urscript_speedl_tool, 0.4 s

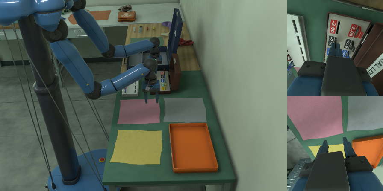R 2 928 1321, 0 100 0, 100 0 -1, 50. L 35 1002 1781, -1 100 0, 100 1 -1, 4. Base. Camera 1070, -3 56 83, 100 5 0

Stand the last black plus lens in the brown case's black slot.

speedl(in_tool([0.000, 0.000, 0.000, 0.00, 0.00, 0.00]), a=5) # right
rq_move(120) # right
speedl(in_tool([0.000, 0.001, 0.025, 0.00, 0.00, 0.00]), a=5) # left
rq_move(242) # left
set_base([0.000, 0.000, 0.000])
